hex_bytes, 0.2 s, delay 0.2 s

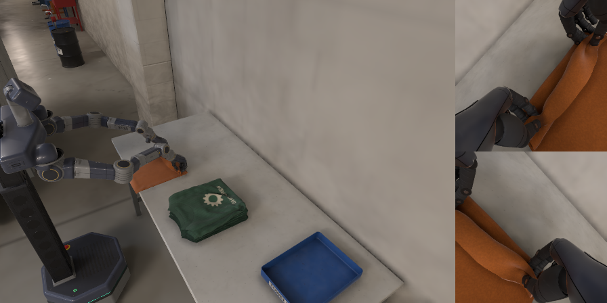R -312 1204 1472, -4 100 -5, 69 6 72, 3, tips 18 42 122, 20 60 126, 4 60 126, -13 53 122, -28 55 109. L -439 1203 1632, -8 100 -2, -96 -8 -28, 0, tips 22 -47 121, 25 -62 127, 4 -53 123, -13 -52 121, -27 -54 109. Base. Camera 1231, 0 59 81, 100 1 0

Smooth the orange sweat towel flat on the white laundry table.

8138308057EC7FB7D1BB47FC79B7FC80A83B7F27FD83A7F280083D7FF7FF8238018447957E17837F8896BCB7ED8647FF7F97D87FB7FE7BB8017F67CA7FF7FF7C9800800800800
